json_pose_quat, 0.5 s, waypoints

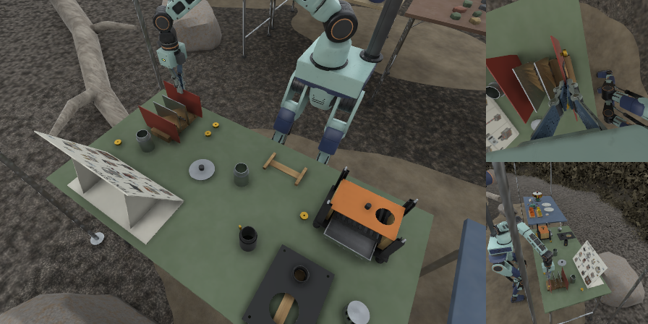R 387 -491 153, 2 5 -100, -100 0 -2, 2. Base. Camera 1024 240 866, -50 -33 -80, -55 84 0
{"arm": {"position": [0.387, -0.491, 0.153], "rotation": [0.024, -0.707, 0.706, 0.010], "gripper": 0.002}, "base": [0.000, 0.000, 0.000]}

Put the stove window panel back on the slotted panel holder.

{"arm": {"position": [0.386, -0.491, 0.149], "rotation": [0.024, -0.709, 0.704, 0.010], "gripper": 0.000}}
